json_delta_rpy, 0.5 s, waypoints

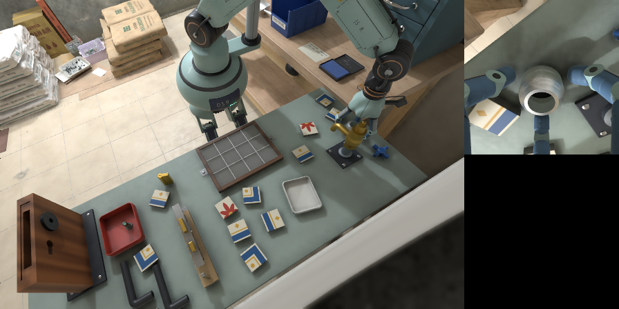R 473 295 21, 0 -1 -100, 51 -86 0, 60, tips 0 -38 147, 33 19 146, -33 19 146. Base. Camera 757 -217 642, -51 15 -85, 41 91 -9

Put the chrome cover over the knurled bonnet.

{"arm": {"position": {"x": 0.1, "y": 0.4, "z": -1.8}, "rotation": {"roll": 0.0, "pitch": -0.1, "yaw": 0.0}, "grip": 0.36, "thumb": {"thumb_x": 0.0, "thumb_y": 5.0, "thumb_z": 0.0}, "index": {"index_x": -4.0, "index_y": -2.0, "index_z": 0.0}, "middle": {"middle_x": 4.0, "middle_y": -2.0, "middle_z": 0.0}}, "base": {"forward": -0.1, "left": 0.1, "turn_left": 0.0}}
